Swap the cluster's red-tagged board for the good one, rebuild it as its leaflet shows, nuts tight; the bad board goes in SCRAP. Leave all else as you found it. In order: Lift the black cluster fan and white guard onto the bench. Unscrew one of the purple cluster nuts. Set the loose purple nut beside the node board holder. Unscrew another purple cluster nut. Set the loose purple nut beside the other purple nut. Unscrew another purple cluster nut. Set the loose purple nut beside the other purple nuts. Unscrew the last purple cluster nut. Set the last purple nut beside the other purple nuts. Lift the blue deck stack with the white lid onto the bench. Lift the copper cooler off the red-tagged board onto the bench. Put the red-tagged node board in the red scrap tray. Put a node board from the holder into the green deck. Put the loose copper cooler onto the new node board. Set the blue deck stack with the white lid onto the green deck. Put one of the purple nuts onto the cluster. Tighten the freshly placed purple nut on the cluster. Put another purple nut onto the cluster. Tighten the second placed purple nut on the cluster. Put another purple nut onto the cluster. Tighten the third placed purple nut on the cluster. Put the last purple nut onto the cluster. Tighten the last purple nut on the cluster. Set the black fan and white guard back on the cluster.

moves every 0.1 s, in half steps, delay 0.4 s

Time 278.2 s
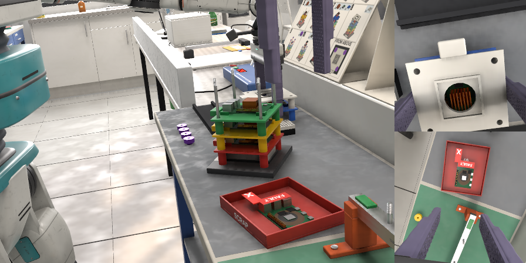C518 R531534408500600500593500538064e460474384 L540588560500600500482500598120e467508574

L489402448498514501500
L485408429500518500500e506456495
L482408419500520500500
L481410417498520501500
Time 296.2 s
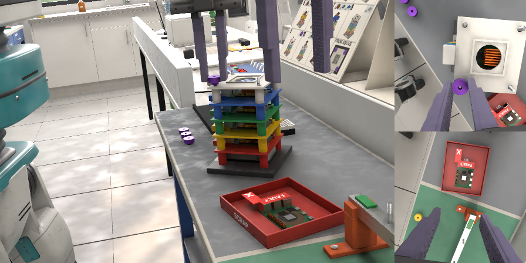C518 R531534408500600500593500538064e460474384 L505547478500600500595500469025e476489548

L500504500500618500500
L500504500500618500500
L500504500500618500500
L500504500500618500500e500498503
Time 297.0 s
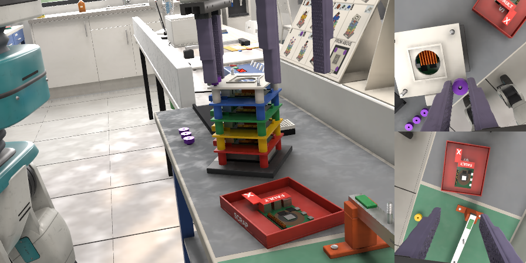C518 R531534408500600500593500538064e460474384 L505547479500600500449500414025e476489548

hold
hold
L500500500500500500500
hold
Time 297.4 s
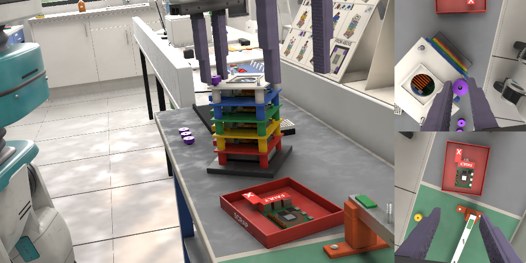C518 R531534408500600500593500538064e460474384 L505547479501600500412501452025e476489548

hold
hold
L500500500500500500514
L500500500500500500508
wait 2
L500500500500496500500
L500502500500458500500
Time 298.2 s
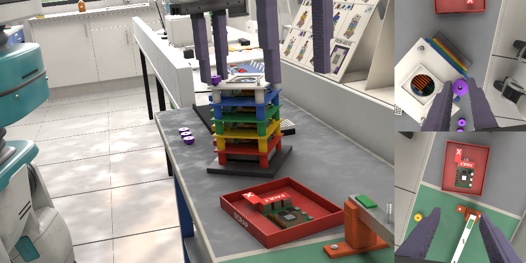C518 R531534408500600500593500538064e460474384 L505547479500600500412500453025e476489548

L500504500500412500500
L500502500500390500500
L500502500500384500500e500500500
L500502500500382500500
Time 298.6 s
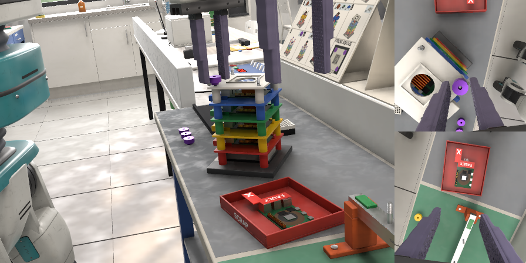C518 R531534408500600500593500538064e460474384 L505547479500600500414500448033e476489548

Re500502500 L500500500500382500500e500496500
L500500500500384500500
L500500500500384500500
L500500500500384500500e500500500
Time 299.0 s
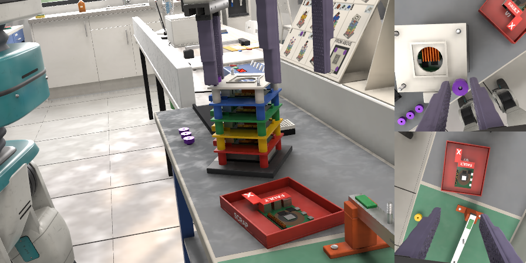C518 R531534408500600500593500538064e460474384 L505548479500600500480500402033e476490547

L500500500500382500500
L500500500500382500500
Re501500502 L500500500500384500500e500498500
L500500500500384500500
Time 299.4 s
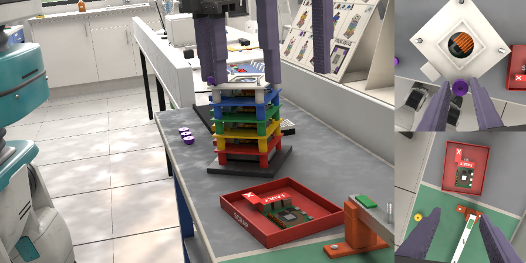C518 R531534408500600500593500538064e460474384 L505548479500600500563500422033e476490547

L500500500500382500500
L500500500500382500500e500498497
L500500500500384500500
L500500500500384500500
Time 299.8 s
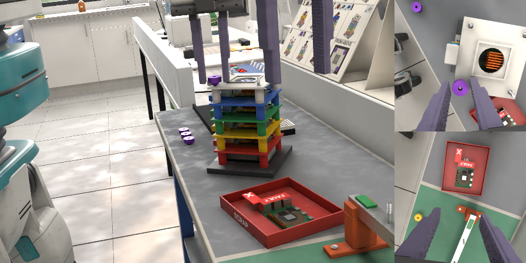C518 R531534408500600500593500538064e460474384 L505548479500600500600500499033e476490548

L500500500498382501500e500498503
L500500500498382501500
L500500500500384500500
L500502500500384500500
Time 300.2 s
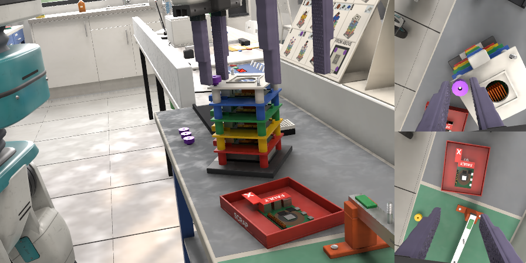C518 R531534408500600500593500538064e460474384 L505548479500600500564500577033e476490548

L500500500500382500500e500500497
L500498500500382500500
L500498500500386500500
L500500500498424501500e500500503
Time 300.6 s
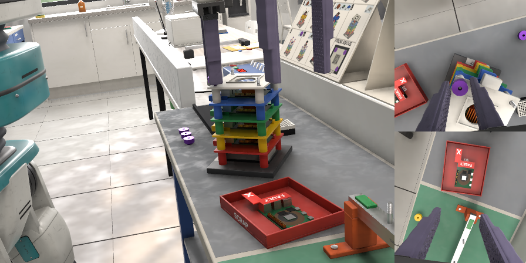C518 R531534408500600500593500538064e460473384 L505548479500600500481500598033e476490548

L500500500500470500500
L500500500
hold
L500500500500500500488
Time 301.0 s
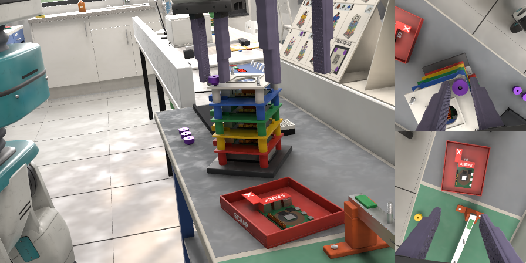C518 R531534408500600500593500538064e460474384 L505548479500600500414500551033e476490547

hold
hold
hold
L500500500500504500500
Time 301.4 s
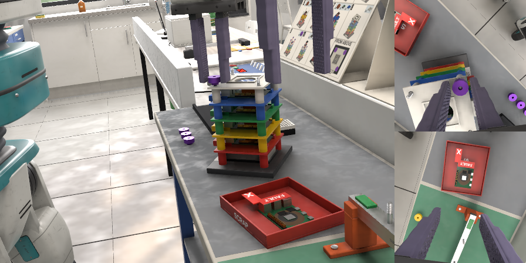C518 R531534408500600500593500538064e460473384 L505548479500600500411500546033e476490547

L500500500498540501495
L500500500498586501500
L500500500500612500500e498498501
L500500500500616500500
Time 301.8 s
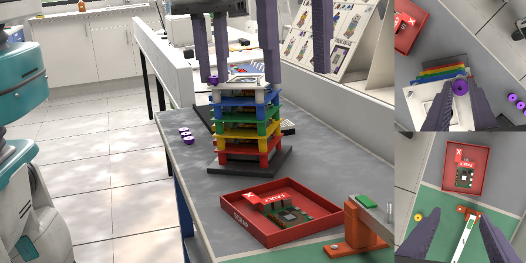C518 R531534408500600500593500538064e460473384 L505548479500600500411500546025e476490547

L500500500500616500500
L500500500500618500500e500496497
L500500500500618500500
L500500500500618500500
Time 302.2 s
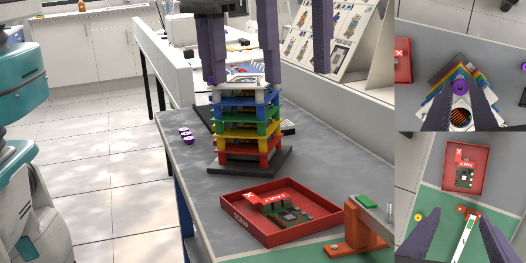C518 R531534408500600500593500538064e460474384 L505548479500600500457500590025e476490547

L500500500500616500500
L498500501500616500500e500496500
L498500501500618500500
L500500500500618500500
